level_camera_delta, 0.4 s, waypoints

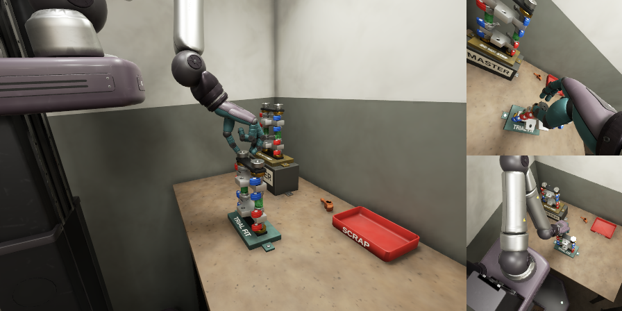R 16 161 542, 1 100 -1, 99 -1 16, 25, tips 28 34 121, 24 73 125, 6 75 125, -10 40 63, -21 39 57. Base. Camera 372, -2 30 95, 100 6 0

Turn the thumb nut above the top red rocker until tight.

R498502495499500500523t486481503i500504500m500503500r500500502l500500503 B499500499
